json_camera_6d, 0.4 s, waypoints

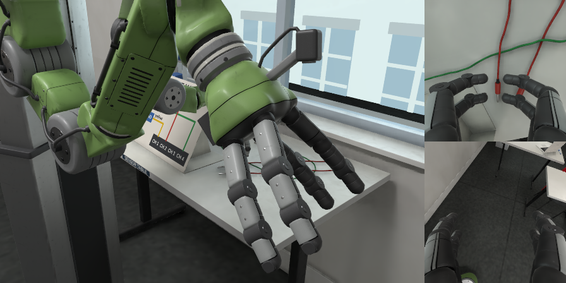R 93 63 337, 52 84 -17, -53 16 -83, 126, tips 18 -74 147, 18 74 147, -18 74 147, -18 -74 147. L 85 47 1338, -1 91 41, 30 39 -87, 23, tips 18 19 131, 18 -19 130, -18 -20 130, -18 19 130. Base. Camera 609, 0 -92 -39
{"right": {"position": [0.093, 0.063, 0.337], "rotation": [0.669, -0.521, -0.530, -0.532, 0.163, -0.831], "gripper": 0.126, "thumb": [0.018, -0.074, 0.147], "index": [0.018, 0.074, 0.147], "middle": [-0.018, 0.074, 0.147], "ring": [-0.018, -0.074, 0.147]}, "left": {"position": [0.085, 0.047, 1.338], "rotation": [0.954, -0.114, 0.276, 0.299, 0.393, -0.870], "gripper": 0.023, "thumb": [0.018, 0.019, 0.131], "index": [0.018, -0.019, 0.130], "middle": [-0.018, -0.020, 0.130], "ring": [-0.018, 0.019, 0.130]}, "base": [0.000, 0.000, 0.000]}

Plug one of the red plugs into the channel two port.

{"right": {"position": [0.093, 0.063, 0.337], "rotation": [0.669, -0.521, -0.530, -0.532, 0.163, -0.831], "gripper": 0.126, "thumb": [0.018, -0.074, 0.147], "index": [0.018, 0.074, 0.147], "middle": [-0.018, 0.074, 0.147], "ring": [-0.018, -0.074, 0.147]}, "left": {"position": [0.086, 0.049, 1.334], "rotation": [0.953, -0.121, 0.279, 0.304, 0.369, -0.878], "gripper": 0.023, "thumb": [0.018, 0.019, 0.131], "index": [0.018, -0.020, 0.131], "middle": [-0.018, -0.020, 0.131], "ring": [-0.018, 0.019, 0.130]}, "base": [0.000, 0.000, 0.000]}
